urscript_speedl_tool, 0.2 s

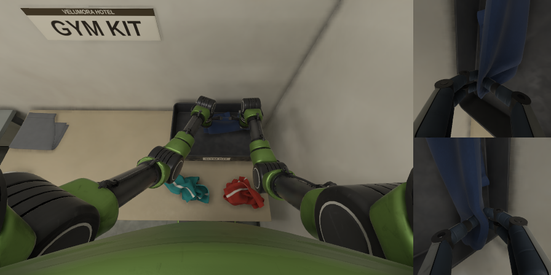R 199 873 547, 0 81 58, 1 -58 81, 3, tips 0 -11 143, 12 9 147, -12 9 147. L -2 872 549, 1 81 59, 0 59 -81, 2, tips 0 8 142, 12 -11 146, -12 -11 145. Base. Head 0 64. Camera 1028, 0 90 44, 100 0 0

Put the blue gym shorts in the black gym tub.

speedl(in_tool([0.001, -0.051, 0.006, 0.07, 0.02, 0.01]), a=5) # right
rq_move(255) # right
set_thumb([0.000, 0.000, 0.000]) # right
set_index([0.000, 0.000, 0.000]) # right
set_middle([0.000, 0.000, 0.000]) # right
speedl(in_tool([-0.003, 0.050, 0.008, -0.05, 0.00, 0.00]), a=5) # left
rq_move(254) # left
set_thumb([0.000, 0.000, 0.000]) # left
set_index([0.000, 0.000, 0.000]) # left
set_middle([0.000, 0.000, 0.000]) # left
set_base([0.000, 0.000, 0.00])
set_head([0.00, 0.00])
